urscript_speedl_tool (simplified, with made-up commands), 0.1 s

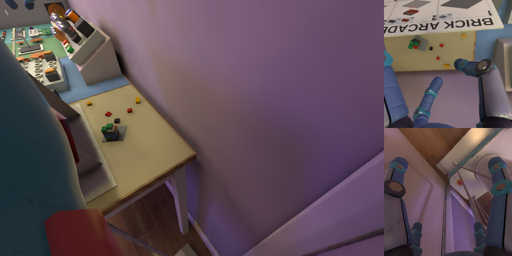R 185 517 -212, -1 100 -1, -68 0 73, 126, tips 0 -73 123, 72 0 123, 0 72 123, -72 0 123. L -378 60 450, 2 100 -3, -98 3 21, 28, tips 0 21 123, 96 0 109, 0 -20 124, -94 0 110. Base. Head 47 45. Camera 1187, 0 71 71, 100 0 0

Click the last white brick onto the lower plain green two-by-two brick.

right: speedl(in_tool([0.000, 0.000, 0.000, 0.00, 0.00, 0.00]), a=5)
right: rq_move(0)
right: set_thumb([0.000, 0.000, 0.000])
right: set_index([0.000, 0.000, 0.000])
right: set_middle([0.000, 0.000, 0.000])
right: set_ring([0.000, 0.000, 0.000])
left: speedl(in_tool([0.098, 0.226, 0.070, -0.17, 0.08, -1.20]), a=5)
left: rq_move(200)
left: set_thumb([0.000, 0.000, 0.000])
left: set_index([0.000, 0.000, 0.000])
left: set_middle([0.000, 0.000, 0.000])
left: set_ring([0.000, 0.000, 0.000])
set_base([0.000, 0.000, 0.00])
set_head([0.00, 0.00])
